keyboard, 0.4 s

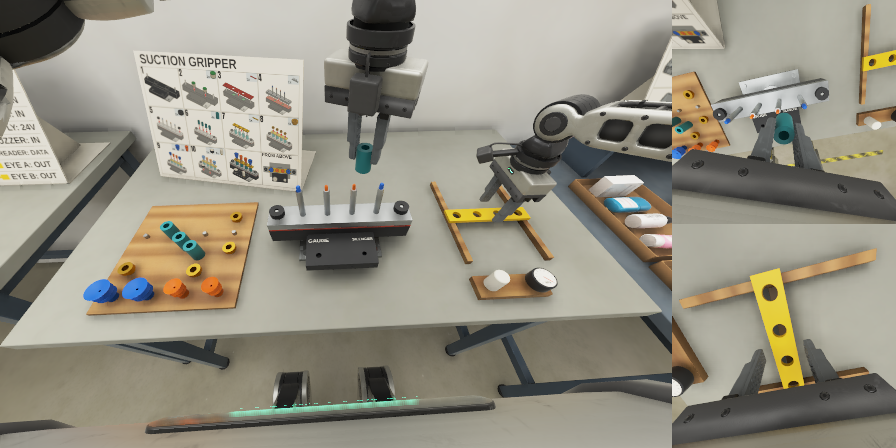R 365 387 352, 0 100 0, -5 0 100, 54. L 45 205 301, -1 100 0, 93 0 -38, 24. Base. Head -3 52. Camera 426, 0 79 61, 100 0 0

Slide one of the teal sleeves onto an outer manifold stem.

L> d33 f22 w2 x10
